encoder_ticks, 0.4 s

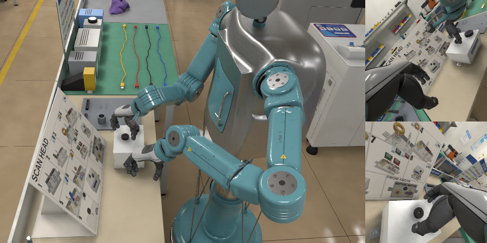R joints 31 -11 -44 90 -29 -115 79, 452 -31 925, 0 0 -100, 68 -74 0, 71, tips 15 4 124, 24 90 125, 6 90 126. L joints 66 73 -78 133 50 -54 41, 402 237 992, 0 0 -100, -89 45 0, 49, tips 15 -15 124, 24 -78 125, 6 -79 125. Torso joints 373. Base. Camera 479 917 1775, -19 -74 -64, -98 17 9
2401,1920,1542,3075,1718,739,2948,71,15,4,124,24,90,125,6,90,126,2796,2880,1164,3556,2617,1431,2520,49,15,-15,124,24,-78,125,6,-79,125,373,0,0,2048

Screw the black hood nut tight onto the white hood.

2402,1923,1540,3082,1720,741,2937,71,15,3,125,24,90,125,6,90,125,2796,2880,1164,3556,2616,1431,2520,49,15,-15,124,24,-79,125,6,-79,125,373,0,0,2048
